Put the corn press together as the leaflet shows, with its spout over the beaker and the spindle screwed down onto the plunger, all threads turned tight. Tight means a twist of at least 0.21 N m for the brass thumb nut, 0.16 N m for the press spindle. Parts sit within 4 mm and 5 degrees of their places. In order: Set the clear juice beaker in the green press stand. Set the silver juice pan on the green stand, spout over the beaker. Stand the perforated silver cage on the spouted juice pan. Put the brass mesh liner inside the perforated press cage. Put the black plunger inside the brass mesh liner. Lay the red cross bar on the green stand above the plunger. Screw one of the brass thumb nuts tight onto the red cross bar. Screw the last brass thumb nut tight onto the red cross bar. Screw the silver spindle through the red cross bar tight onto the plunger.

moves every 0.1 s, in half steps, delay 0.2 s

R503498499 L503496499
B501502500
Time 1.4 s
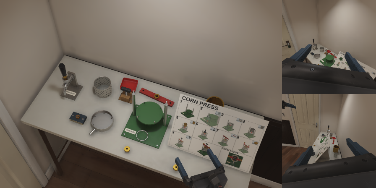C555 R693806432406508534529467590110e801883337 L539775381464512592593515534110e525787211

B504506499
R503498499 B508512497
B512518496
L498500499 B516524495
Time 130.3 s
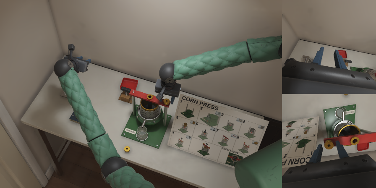C555 R525854489500600500403500526044e642747477 L427841538528562573592503461041e469852392

R528460506513440505500e530484498 L550552422483522528500
R533470508517424506500e541492498 L548552422482522527500
R536480511521410508500e550496497 L550554420482524527500
R536482511523404506500e553496496 L548552420482524525505
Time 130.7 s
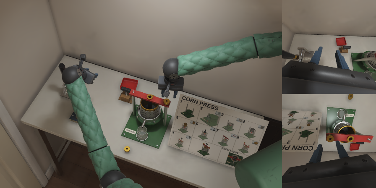C555 R528845490496600507400496494044e650741476 L436852523525574562584515448044e467860379

R537484509525404503500e549492494 L546550421482524525500
R538484507528406499500e551494493 L545550423481524523500
R538484507533406497500e548490492 L548552420479524522500
R537488509536408496500e544488490 L548550422480526520503
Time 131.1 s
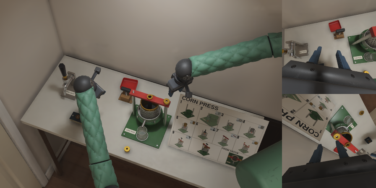C555 R536842493484597517427500432044e663738474 L445863507519586548570522432049e463866365

R539490510539408493500e540482489 L548550420479528518500
R541494511540410489500e540484489 L548550420477528515500
R543494511546412485500e534478489 L548550420477528515500
R543494511549412484500e530474488 L548550420478530513503
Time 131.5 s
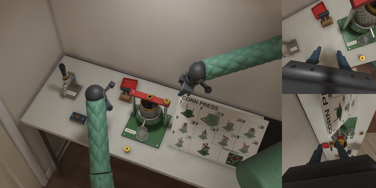C555 R543840495473592528484524404044e673733471 L455874490513594532553520418052e460868354

R540494508547414481500e538494488 L546548421478530513500
R540494508550418480500e546512489 L546548421478528513500
R542496509552420479500e555528488 L546548421478526513500
R541494511553422477500e556526486 L548548422481524512500
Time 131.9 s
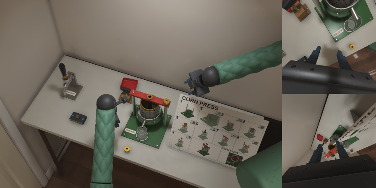C555 R551839497463585538545552427044e683730468 L464885474508599515532511406055e456869344

R543496509557422472500e557530484 L546546427486518510500
R540494508561426471500e552530485 L538536437489512507500
R540496506562428469500e546524485 L529526455494506504500
R540494508565432468500e547530483 L519518471
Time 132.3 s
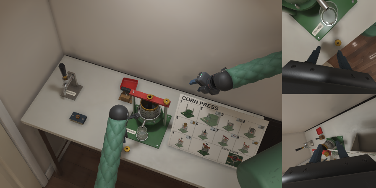C555 R560838500454576546581557487044e696735464 L473895459501600502517502402055e454871335

R541494511565436466500e554536479 L510508484
R543496509563442468500e551536478
R543494509554450473500e547526477
R540494506542460477500e549530475
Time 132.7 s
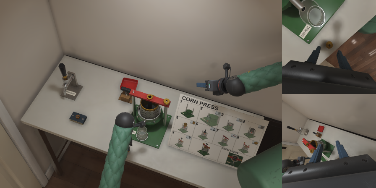C555 R569838502445563555581524554044e708740459 L477899453500600500516500401055e455872331

R533496503526476486500
R525496501515488495500
R513496500507494498500
hold
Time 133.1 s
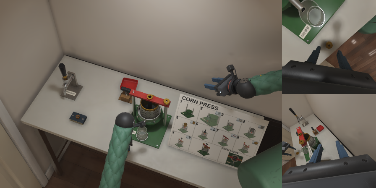C555 R576837503441557557570502571044e718744454 L477899453500600500516500401055e455871331

hold
hold
R499498496
hold
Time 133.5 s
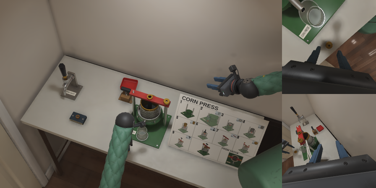C555 R577837504440556557569500573044e718744453 L477899453500600500516500401055e455871331

R499498496 L497498497
R498496495 L495498496
hold
hold
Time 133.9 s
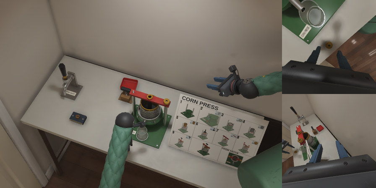C555 R577837503440556557569500573044e718744453 L476899453500600500516500401055e455871331

R499498497
hold
Le489492513
Le460474515
L499498497500502500500e439458516
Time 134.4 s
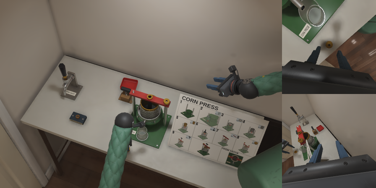C555 R576837503440556557569500573044e718744453 L476899453500600500516500401055e454871331

Le432448518
Le435444521
Le436444524
Le442444526
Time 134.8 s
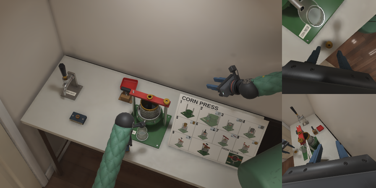C555 R576837503440556557569500573044e718744453 L476899453499600500515500401055e440861333

Le446444527
Le450442527
Le453442530
Le459444530
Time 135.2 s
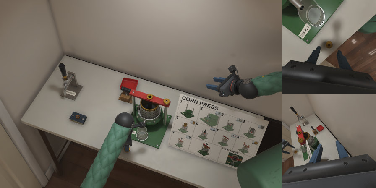C555 R576837503440556557569500573044e718745453 L476899453499600500515500401055e428848336

Le461444532
Le465444532
Le468444535
Le473446535
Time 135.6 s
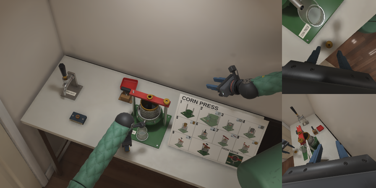C555 R576837503440556557569500573044e718745453 L476899453499600500515500401055e418836341

Le474446535
Le477448534
Le481450536
L501496498e487460531
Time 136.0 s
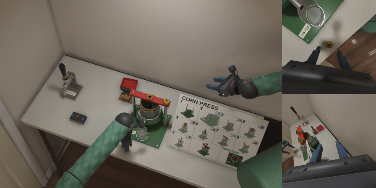C555 R576837503440557557569500573044e718744453 L476899453499600500515500401055e412824346

Le496480522
hold
hold
L501504498
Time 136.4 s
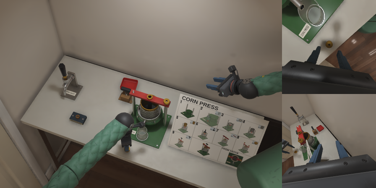C555 R576837503440557557569500573044e718744453 L476899453500600500515500401055e409818348

L503512499500500500496
L504526499
L504534499500500500492
L503542497
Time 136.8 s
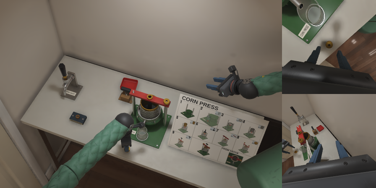C555 R576837503440556557569500573044e718744453 L476901453500600500515500401051e410819349

L503544497
L505538498
L503528499
L500516500
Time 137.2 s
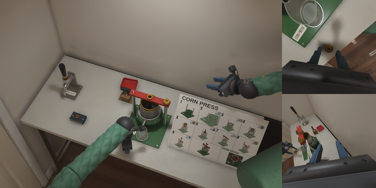C555 R576837503440557557569500573044e718744453 L477910453500600500515500401047e412823349

L501508498501498498497
L501502498
L501500498500500500500
L501498498
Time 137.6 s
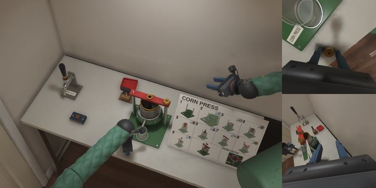C555 R576837503440556557569500573044e718744453 L477914453501600500516500401046e413824349

hold
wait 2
L501496498500500500473
hold
hold
